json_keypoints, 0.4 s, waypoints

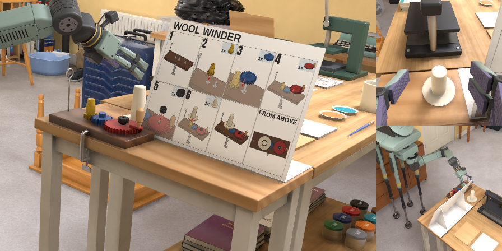R 851 75 156, 82 -13 -55, -15 -99 1, 84. Base. Camera -335 -820 467, 82 48 -29, 53 -84 10
{"arm": {"points": [751.8, 90.7, 222.3, 858.6, 126.9, 155.8, 842.9, 23.6, 156.5]}, "base": [0.0, 0.0, 0.000]}

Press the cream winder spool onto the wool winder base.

{"arm": {"points": [767.1, 87.6, 193.5, 874.1, 123.8, 127.5, 858.1, 20.6, 127.5]}, "base": [0.1, -0.2, 0.000]}
